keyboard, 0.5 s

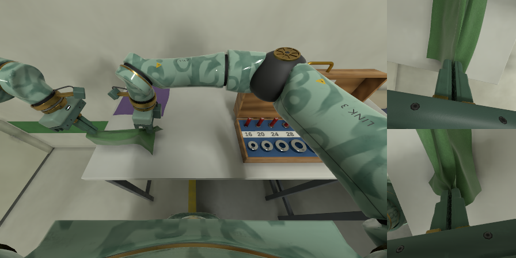R -157 377 271, -14 99 -2, -3 1 100, 3. L -361 376 266, 22 98 0, 2 0 -100, 3. Base. Head 0 54. Camera 480, 0 81 58, 100 0 0

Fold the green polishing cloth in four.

R> r33 L> r33
